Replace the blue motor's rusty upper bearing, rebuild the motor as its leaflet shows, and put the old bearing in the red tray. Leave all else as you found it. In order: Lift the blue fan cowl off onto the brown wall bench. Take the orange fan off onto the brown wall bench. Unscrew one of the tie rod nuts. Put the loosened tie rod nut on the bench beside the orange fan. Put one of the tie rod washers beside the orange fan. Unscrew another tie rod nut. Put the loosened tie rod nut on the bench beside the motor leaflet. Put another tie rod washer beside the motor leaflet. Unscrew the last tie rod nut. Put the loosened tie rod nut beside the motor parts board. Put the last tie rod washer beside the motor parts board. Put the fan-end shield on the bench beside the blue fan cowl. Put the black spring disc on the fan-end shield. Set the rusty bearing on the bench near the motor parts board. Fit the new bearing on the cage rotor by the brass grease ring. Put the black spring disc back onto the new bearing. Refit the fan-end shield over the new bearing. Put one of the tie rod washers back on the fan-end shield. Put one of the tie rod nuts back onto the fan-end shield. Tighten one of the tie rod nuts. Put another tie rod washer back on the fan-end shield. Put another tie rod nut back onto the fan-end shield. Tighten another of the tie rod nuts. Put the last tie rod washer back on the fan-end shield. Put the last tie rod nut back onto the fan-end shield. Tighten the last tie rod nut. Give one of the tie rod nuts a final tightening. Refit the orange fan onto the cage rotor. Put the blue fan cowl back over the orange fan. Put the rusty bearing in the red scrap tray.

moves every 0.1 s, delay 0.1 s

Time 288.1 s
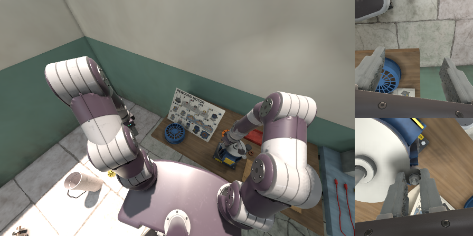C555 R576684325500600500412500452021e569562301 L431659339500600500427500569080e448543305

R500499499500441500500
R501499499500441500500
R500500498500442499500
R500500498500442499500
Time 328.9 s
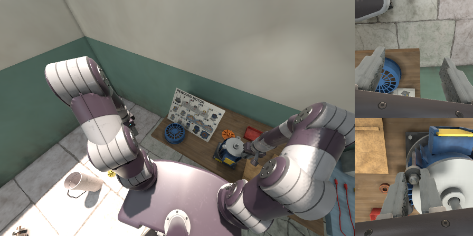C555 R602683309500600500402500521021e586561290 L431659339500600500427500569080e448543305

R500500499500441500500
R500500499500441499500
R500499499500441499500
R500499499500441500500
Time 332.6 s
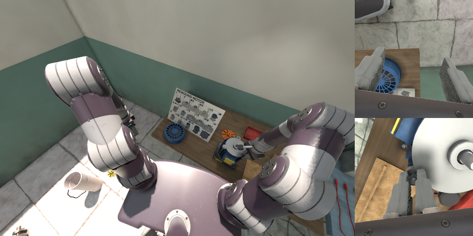C555 R602684309500600500492500600012e586561290 L431659339500600500427500569080e448543305

R500500499501559500500
R500500499500559500500
R500500499500558500500
R500500499501559500500
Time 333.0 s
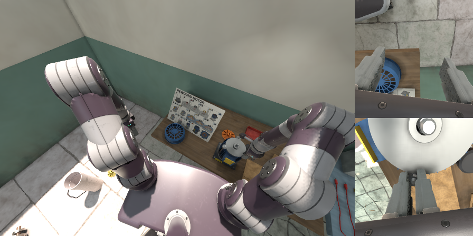C555 R602684309500600500572500570012e586561290 L431659339500600500427500569080e448543305

R500500499501553500500
R500500499501532500500
hold
R500500499500502500500
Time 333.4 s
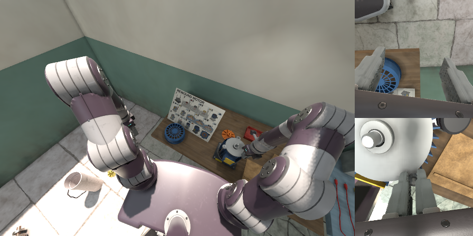C555 R602684309500600500600500506012e586561290 L431659339500600500427500569080e448543305

hold
hold
hold
R500500499500499500515
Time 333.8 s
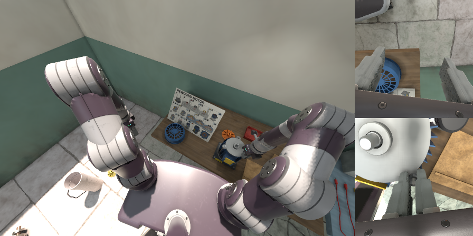C555 R602684309500600500600500504012e586561290 L431659339500600500427500569080e448543305

R500500499500499500509
hold
R500499499
R500499499500495499500
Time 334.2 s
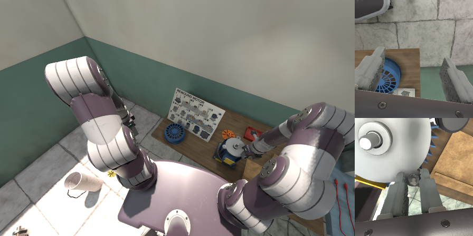C555 R602684309500600500600500505021e586561290 L431659339500600500427500569080e448543305

R500499499500474499500
R500499499500453500500
R500500499500443500500
R500500499500441500500
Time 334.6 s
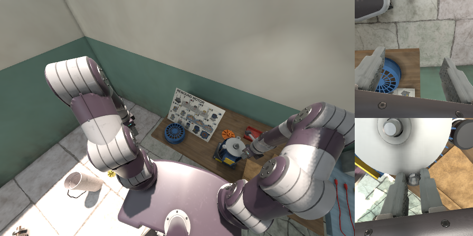C555 R602684309500600500587500550021e586561290 L431659339500600500427500569080e448543305

R500499499500441500500
R500499499500441500500
R500499499500441500500
R500500499500442500500
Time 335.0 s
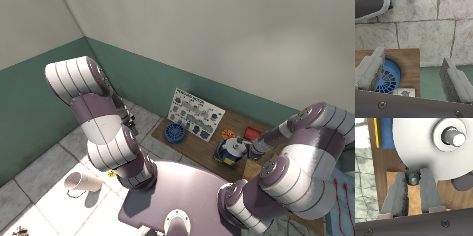C555 R602684309500600500517500599021e586561290 L431659339500600500427500569080e448543305

R500499499500442500500
R500499499500441500500
R500499499500441499500
R500500499500441499500
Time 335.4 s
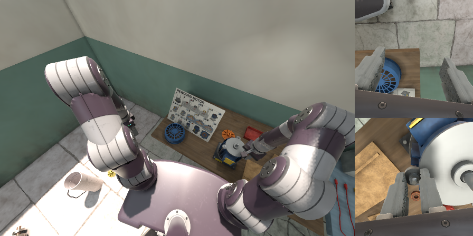C555 R602684309500600500436499577021e586561290 L431659339500600500427500569080e448543305

R500500499499441500500
R500499499499441500500
R500499500500442500500
R499499499500441500500
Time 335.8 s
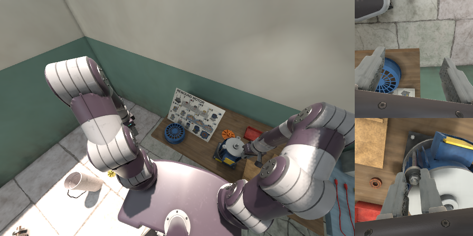C555 R602684309500600500400500500021e586561290 L431659339500600500427500569080e448543305

R500499499500441499500
R500499499500441499500
R500500499500442500500
R500500499500442500500
